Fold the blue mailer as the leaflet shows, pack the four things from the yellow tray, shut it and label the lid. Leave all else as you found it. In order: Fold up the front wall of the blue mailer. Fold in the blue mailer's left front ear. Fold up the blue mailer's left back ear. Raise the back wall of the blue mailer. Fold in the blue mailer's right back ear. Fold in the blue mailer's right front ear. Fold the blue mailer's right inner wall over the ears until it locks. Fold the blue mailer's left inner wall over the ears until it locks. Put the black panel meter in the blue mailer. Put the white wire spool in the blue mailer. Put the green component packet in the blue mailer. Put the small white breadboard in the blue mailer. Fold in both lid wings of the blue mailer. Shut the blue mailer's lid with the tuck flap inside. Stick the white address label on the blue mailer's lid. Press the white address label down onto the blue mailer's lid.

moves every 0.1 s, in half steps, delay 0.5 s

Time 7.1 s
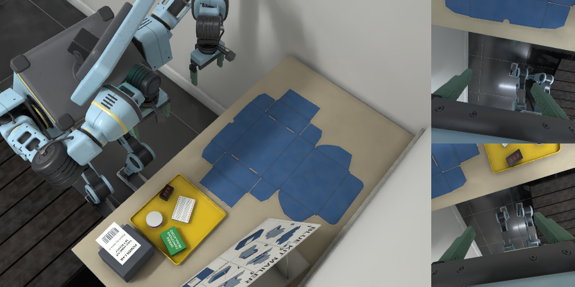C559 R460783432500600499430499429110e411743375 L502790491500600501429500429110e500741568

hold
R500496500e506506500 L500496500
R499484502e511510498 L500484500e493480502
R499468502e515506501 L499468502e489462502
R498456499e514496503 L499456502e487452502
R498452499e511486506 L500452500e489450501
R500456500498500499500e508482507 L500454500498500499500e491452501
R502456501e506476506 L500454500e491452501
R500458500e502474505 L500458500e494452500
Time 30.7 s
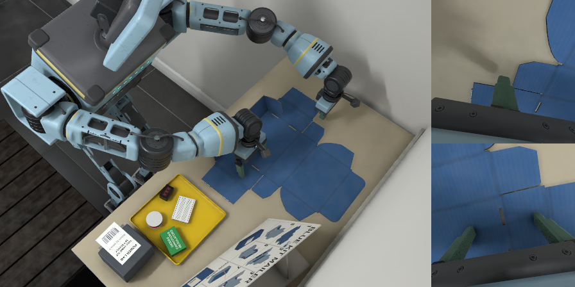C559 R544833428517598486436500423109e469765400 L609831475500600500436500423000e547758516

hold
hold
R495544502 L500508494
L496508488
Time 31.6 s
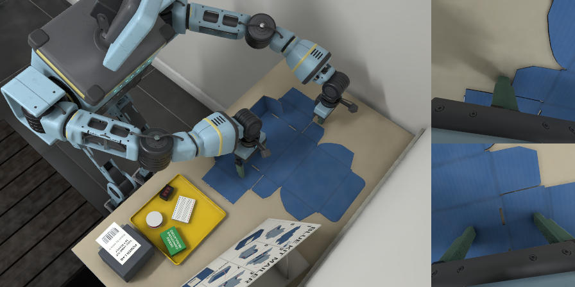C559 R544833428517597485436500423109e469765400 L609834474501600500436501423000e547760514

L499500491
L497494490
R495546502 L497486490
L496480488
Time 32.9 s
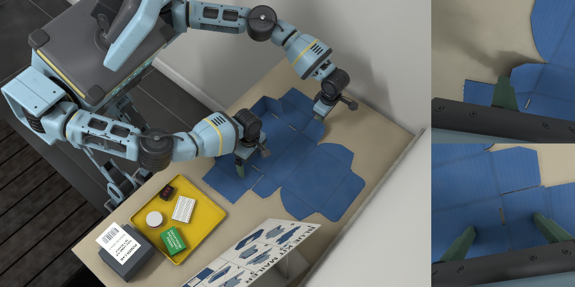C559 R544833428517597485436500423109e469765400 L606825471501600501436501423000e547753517

L472496459
L469504455
L467516455e496492482
L469530455
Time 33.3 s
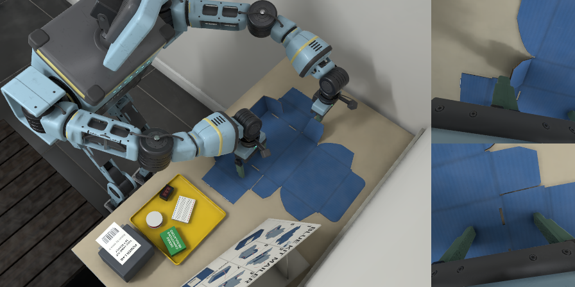C559 R544833428517597485436500423109e469765400 L601820465501600501436501423000e547750516

L475540462
L481548470
L488548479
L494544487
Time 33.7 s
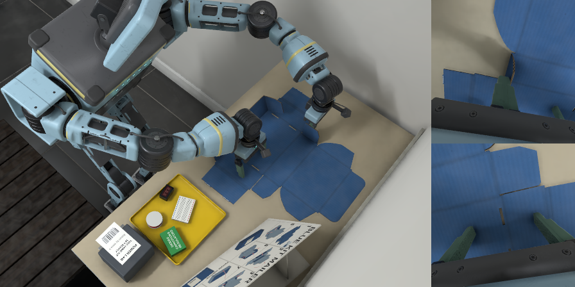C559 R544833428517597485436500423109e469765400 L594820456500600500436501423000e546748513

L499536491
L501522496
hold
hold
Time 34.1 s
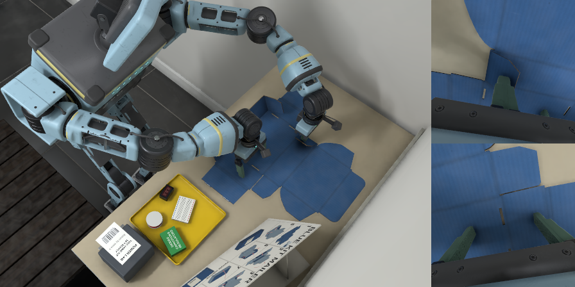C559 R544833428517597485436500423109e469765400 L588827449500600500436501423000e546752509

L515482512499520502500
L527454526499542502500
L543450547500566500500e505472534
L550470557502584501540e505488529
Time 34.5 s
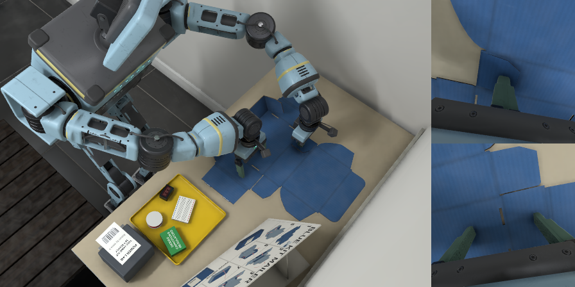C559 R544833428517597485436500423109e469765400 L587832448501600500436501423000e546754508

L556486559502588505540e504518520
L554496559504588508540
L543502553506590508540
L524502540504598508540
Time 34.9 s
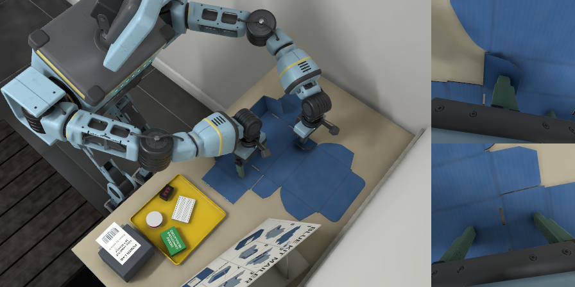C559 R544833428517597485436500423109e469765400 L590825451500600499421500438000e546750512

L505506521503598510540
L494508500503582510540e498502487
L486508478502556507538e496494482
L477506462499526504500e498494489
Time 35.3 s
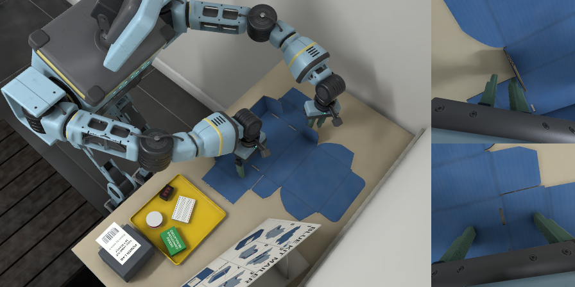C559 R544833428517597485436500423109e469765400 L601821465497600501400497499036e547754515

L473506461
L476506464500500500500
L481506476
L483510494
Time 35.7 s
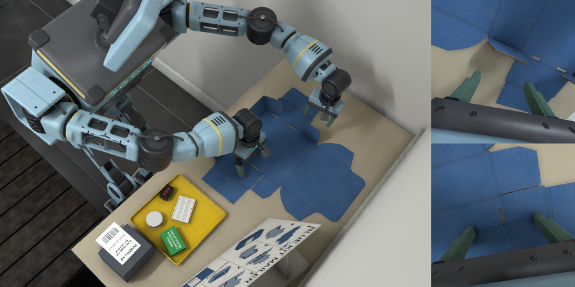C559 R544833428517597485436500423109e469765400 L601822468494600505419492559094e547755513

L485506512
L485492518
L481480519
L475476523
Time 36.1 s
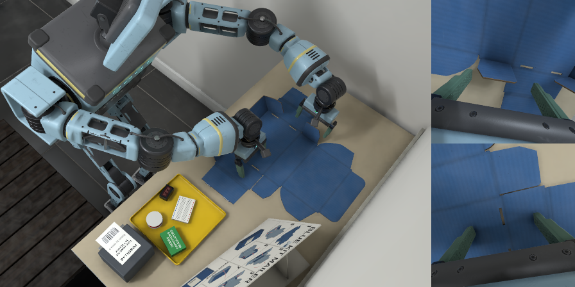C559 R544833428517597485436500423109e469765400 L594822460494600505424492564110e547754512

L471478530
L465484534504500506500
L462492538507500509500e497482539
L462498538509500511500
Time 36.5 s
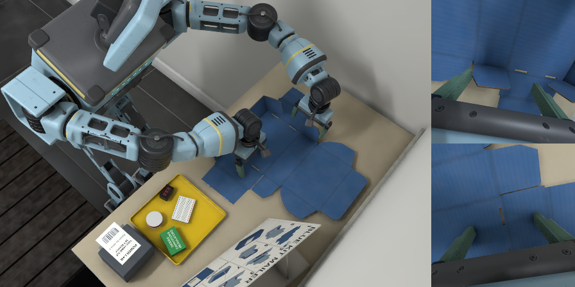C559 R544833428517598486436500423109e469765400 L591820462495600505423493564110e547751520

L462504538510500514500
L462512536510500514500
L465520534511500512500
L467524533509500510500
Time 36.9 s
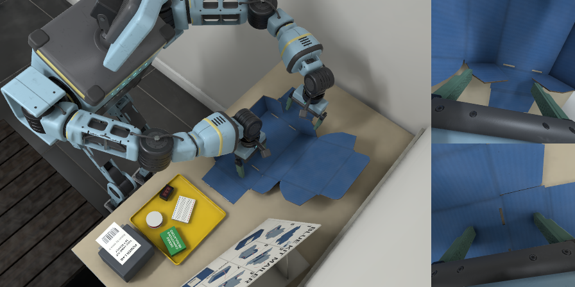C559 R544833428517598486437500423109e469765400 L583813468494600505424492564110e547747530

L473528529502500505500
L485530518494500494500
L497528508493500491500
L510522497497500497500
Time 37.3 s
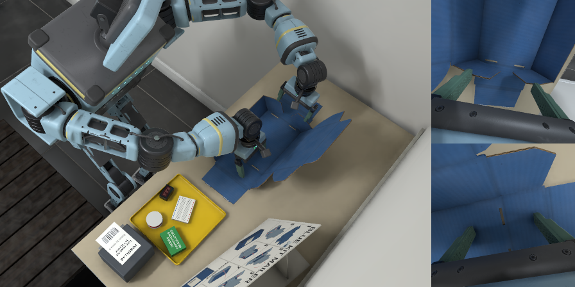C559 R544833428517597485437500423109e469765400 L576812474490599509424487564110e546746537

L517520489500500500484
L521522488500500500500
L518526489500500500475e502500488
Re499528510 L518528491498500499500
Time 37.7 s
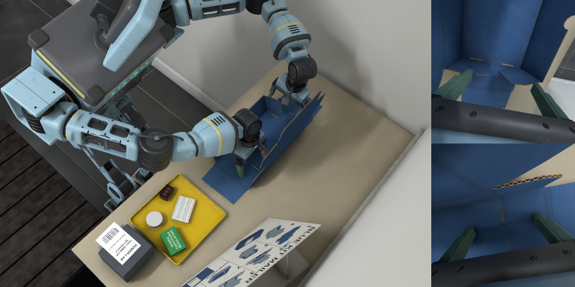C559 R544833428517597485437500423109e469765400 L571815478494600505424493564110e545747545

L513528494500500500493
L510534497
L509534499
hold
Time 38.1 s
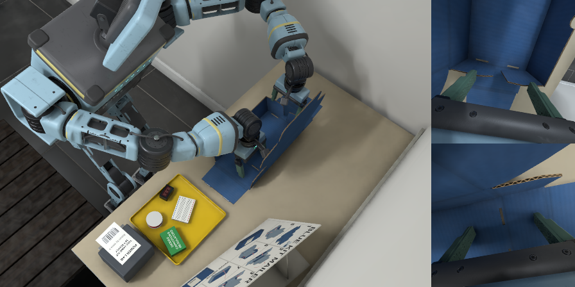C559 R544833428517597485437500423109e469765400 L574816476497600502424497564079e545747544

hold
R499506502 L506536500
R499474497502498505460 L506538500
R489460483518498496460
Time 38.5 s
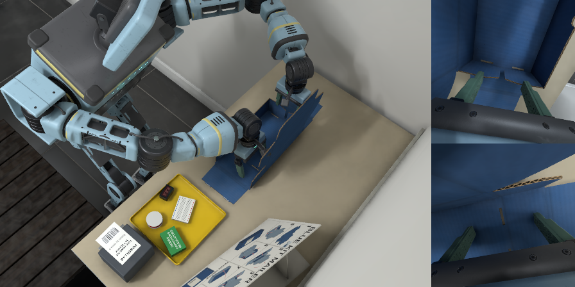C559 R544833428518597485437500423109e469766400 L575816475499600501423499564070e545748544

R476466464534500486460
R465480448544500481460
R461490436551498482460
R466498421553494482460
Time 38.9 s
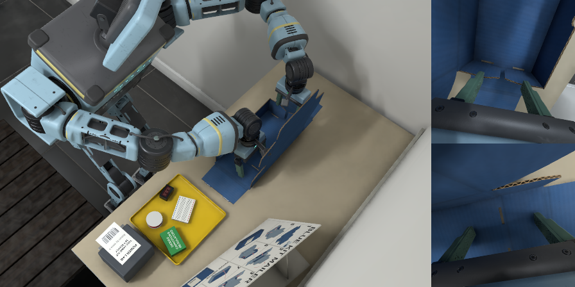C559 R543829428517598487437501422096e468764399 L575816475500600500424500564070e545748544

R476506409549492485460
R502510414541494487463
R544516428527498488500
R571522461519498488500
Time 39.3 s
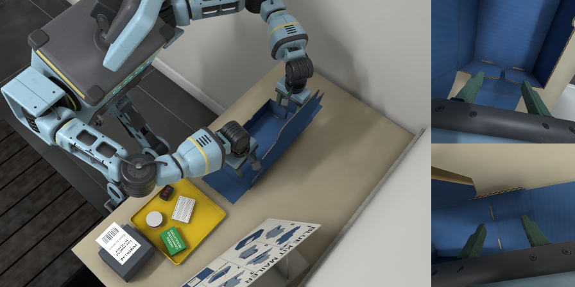C559 R536825418528595515439530426051e454766372 L575816475500600500424500564070e545748544

R575524505518500485500
R551522537518502485500
R510514552513502487500
R479506556501506490500
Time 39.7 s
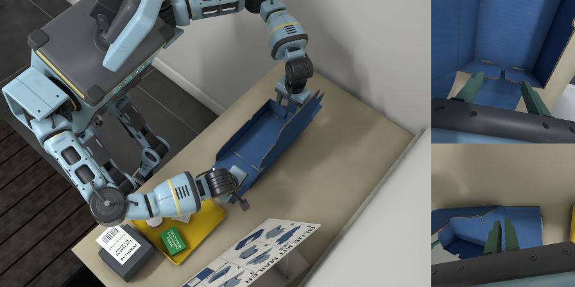C559 R536825401537582543447557437000e441776361 L575816475500600500423500564070e545748544

R470504555493512491500
R478504562484514492500
R491506563473516499500
R508504564466516505500
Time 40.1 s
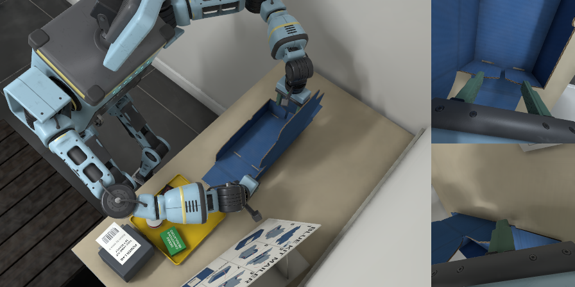C559 R544829406545572553454569445000e444783367 L575816475500600500423500564070e545748544

R526504560462516506500
R540504550462514506500
R553504537463512508500
R559504525467508510500
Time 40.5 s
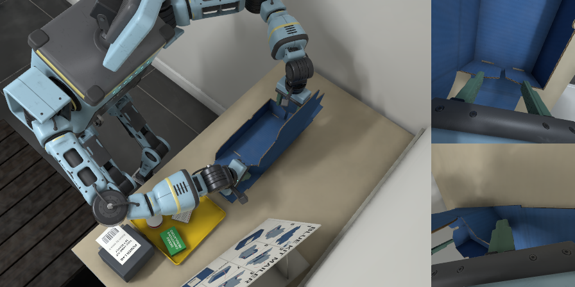C559 R539829421554577535450563440000e441780363 L575816475500600500424500565070e545748544

R562504511472504514500
R558504497480502516500
R546504490487500513500
R531504490494500506500
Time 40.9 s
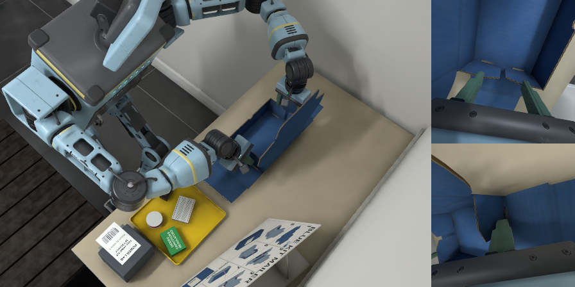C559 R545829430553584510443545431000e456773377 L575816475500600500424500565070e545748544

hold
R492502497
R454500503
R428498494504498506500
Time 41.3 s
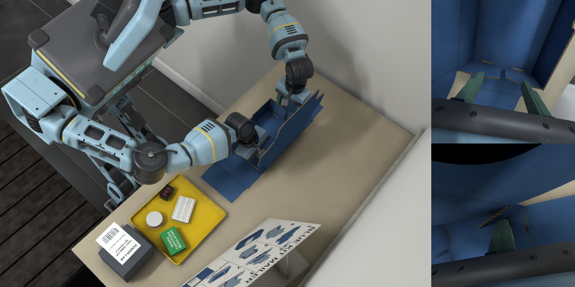C559 R556828431545589495438527426000e466769394 L575816475500600500424500564070e545748544

R421498464513494517500
R416498450519492524500
R400498459520492522500
R385500477516494520500
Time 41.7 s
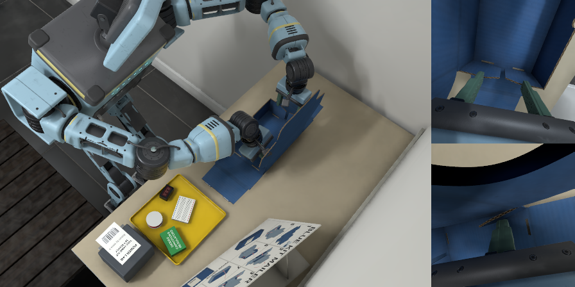C559 R553828431545589494438526426000e465768392 L575816475500600500423500564070e545748544

R379500488514494520500
R387504508514494520500
R405510537515494518500
R439514561512494515500
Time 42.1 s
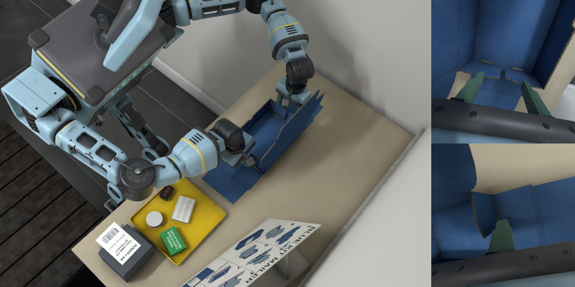C559 R530826423531595508438526426000e454768373 L575816475500600500423500564070e545748544

R490514573
R530514555502500505500
R554510510
R562506475
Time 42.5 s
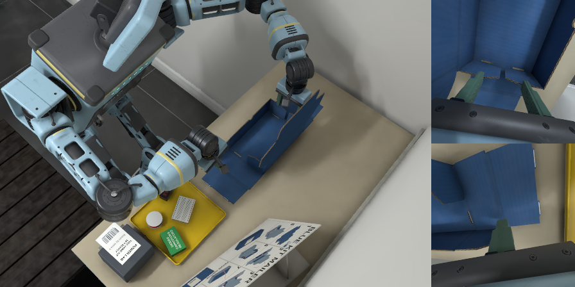C559 R507827427520596518438526426000e443769361 L575816475500600500423500564070e545748544

R564502467
R566502480
R567502496
R566504512
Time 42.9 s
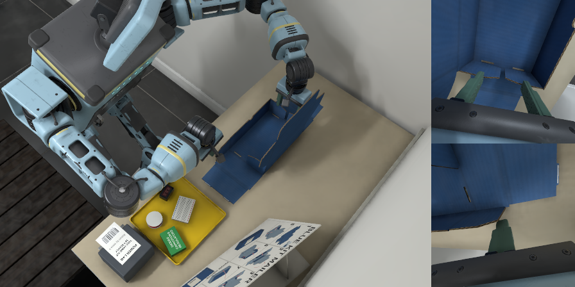C559 R513829434517597519438526426000e449771368 L575816475500600500423500564070e545748543

R560504527
R550504540
R537504553
R523504557
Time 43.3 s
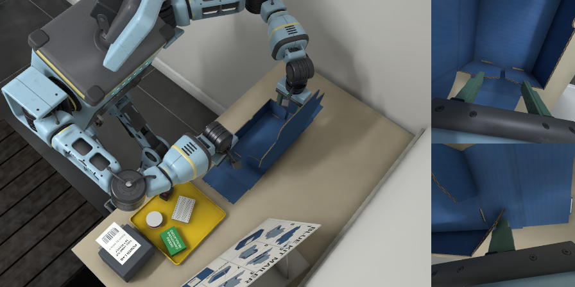C559 R526829432516597520438526426000e454771374 L575816475500600500423500564070e545748544

R509504554
R500504544
R495502532
R495502520
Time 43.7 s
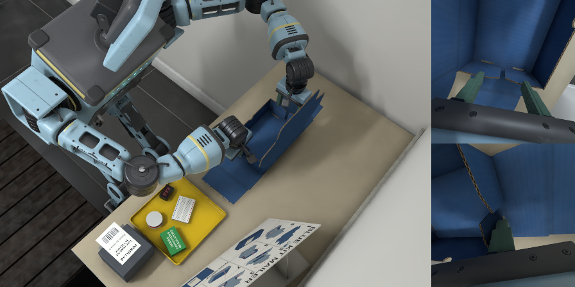C559 R534829440516597520438526426000e462771385 L575816475500600500423500564070e545748544

R499504510
R503502491
R512500458
R506496428497500503500
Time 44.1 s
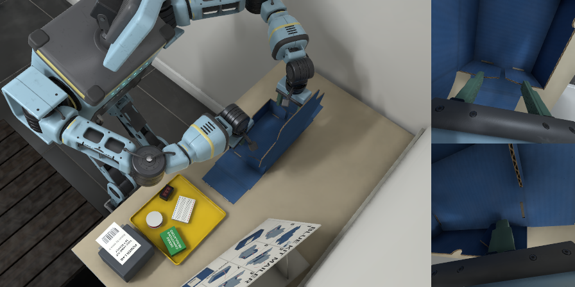C559 R534829449517597519438526426000e464771391 L575816475500600500424499564070e545748543

R481492413490500509500
R461490410485498514500
R452490405484500516500
R451488403484500516500
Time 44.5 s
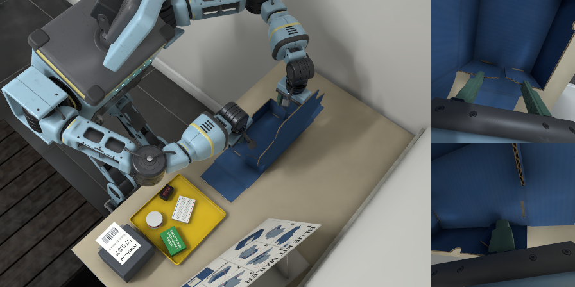C559 R534828447517597520438526426000e464771389 L575816475499600500424499565070e545748543

R452490401484500516500
R455496408487500514500
R459508422490500509500
R464518433e462496457
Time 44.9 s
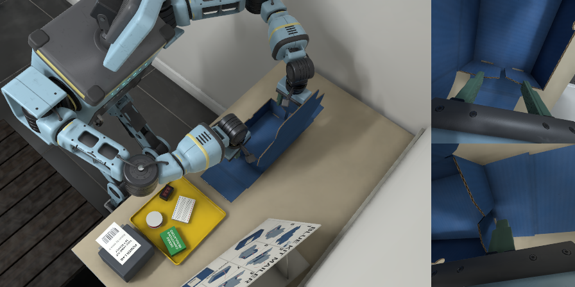C559 R525825425508599509436512424000e458767378 L575816475499600500424499565070e545748543

R467524442e459498458
R475522455499500502500e468504470
R491514478
hold
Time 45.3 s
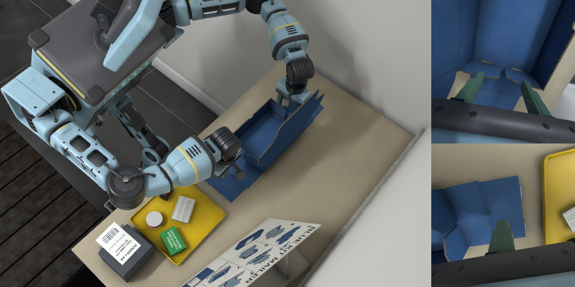C559 R515825407501600500436501423000e450763367 L575816475499600500424499565070e545748543

hold
hold
R504504499
hold
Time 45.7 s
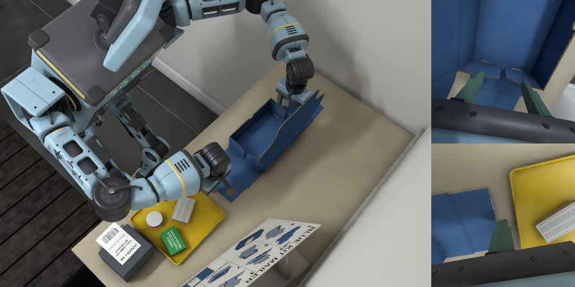C559 R510828399500600500436500423000e444764361 L575816475500600500424499565070e545748543

R507506498
R509506499
R507506498
hold
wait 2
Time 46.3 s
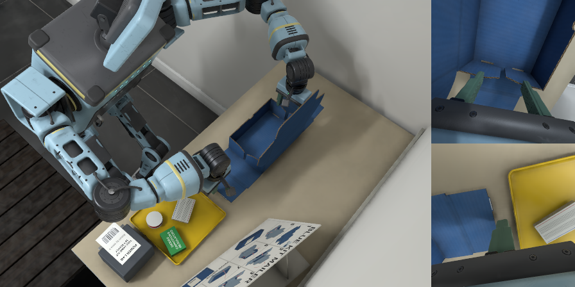C559 R510828399500600500436500423000e444764361 L575816475499600500424499565070e545748543

R497518508500504500500
R490532516500508500500
R494534513
R501526503
R504518499
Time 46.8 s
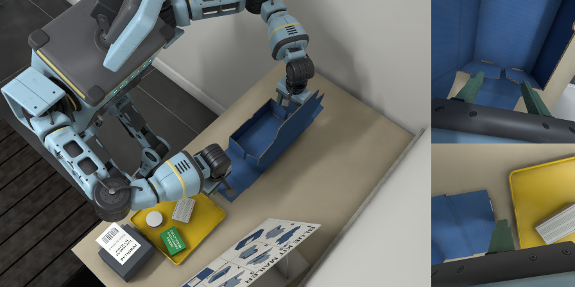C559 R510829399500600500436500423000e444764361 L575816475499600500424499565070e545748543

R504514499
hold
hold
R508510503 L503540503
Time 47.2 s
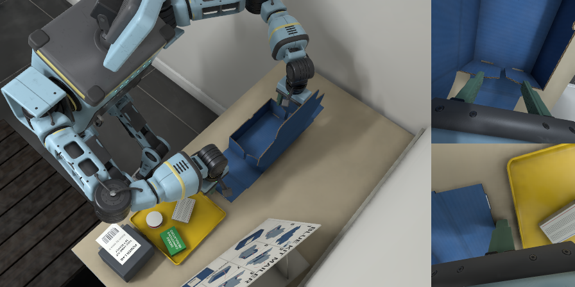C559 R508834402500600500433500426000e444767361 L575816475499600500424499565070e545748543

R511508506
R515506512
R516506514
R513506511
hold
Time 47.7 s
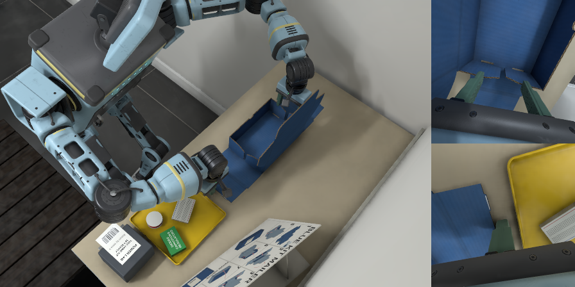C559 R508834402500600499433500426000e444767362 L575816475500600500424499565070e545748543

hold
R511500506
R512492508
R512484508
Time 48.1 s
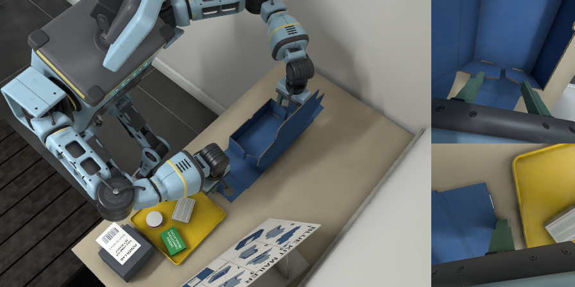C559 R509834403500600499433499426000e446767363 L575816475500600500424499565070e545748543

R514478509503500499500
R515472512
R518470515
R521470518506500494500
R523470519510500489500
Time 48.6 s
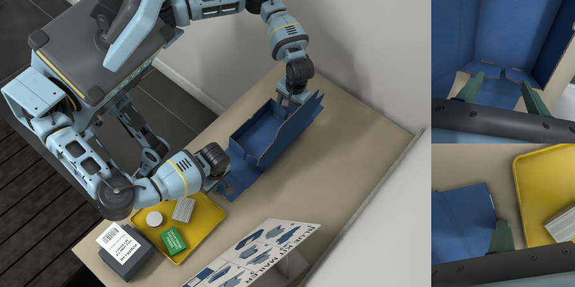C559 R510833403500600499433499426000e446766363 L575816475500600500424500565070e545748543

R529474521511500481500
R537480521507502473500
R544488519502504465500
R547494516497506459500
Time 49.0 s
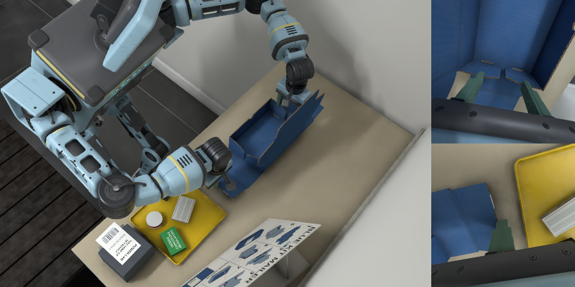C559 R511825405502600501433502426000e447764363 L575816475500600500424500565070e545748543

R545494509495510452500
R544498507494512449500
R539514503495512454500
R530528498493512459500
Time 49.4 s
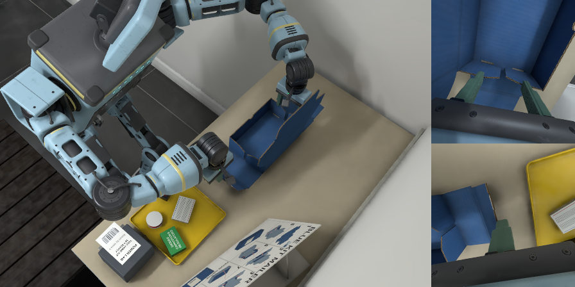C559 R516821408518598504434515427000e444763361 L575816475500600500423499564070e545748543

R522540493491510471500
R515538493489508483500
R513514498489504494500
R515484505492502504500
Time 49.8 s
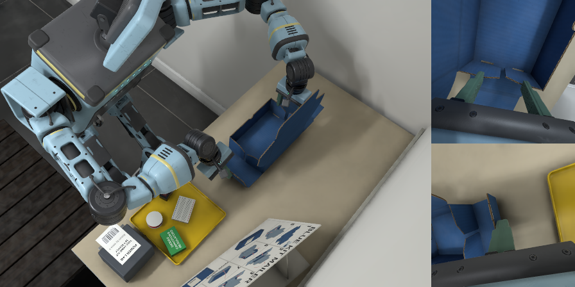C559 R524820410551586497437536431000e441766359 L575816475500600500423500564070e545748543

R519466513494500506500
R524462517494500506500
R528464522494500506500
R531466526496500505500
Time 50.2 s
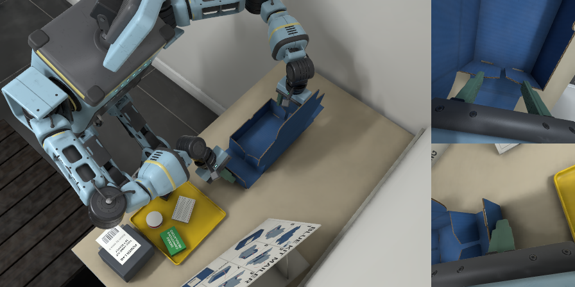C559 R527825409563577488439539431000e440772360 L575816475500600500423500564070e545748543

R533472526496500505500
R533478526496500505510
R531486526496500505509
R528494522496500505518
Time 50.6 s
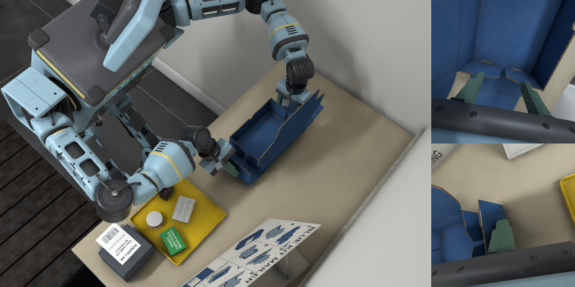C559 R530817413560579484437534430000e446767364 L575816475500600500423500564070e545748543

R527502520
R525508519497500503540
R523514514496500505534
R519518511497500503531
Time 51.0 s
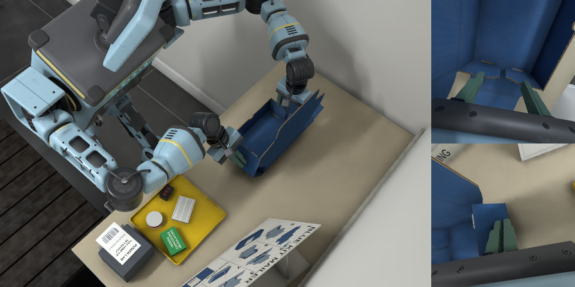C559 R535812419558580483436531429008e453763370 L575816475500600500423500564070e545748543

R514520507503500499500
R513522506506500496493
R518524510505500498500
R525524519502500501477
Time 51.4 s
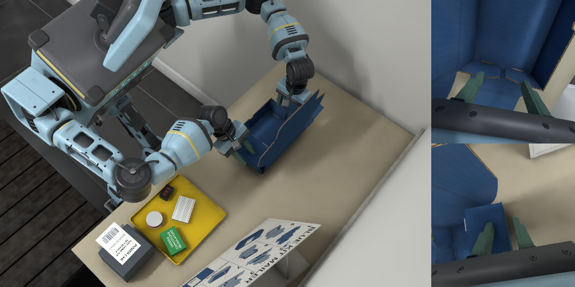C559 R539812423556581480436527428058e458762376 L575816475499600500423500564070e545748543

R528522522496500505500
R528524522490500511496
R520526515483500518500
R510530508478500520493
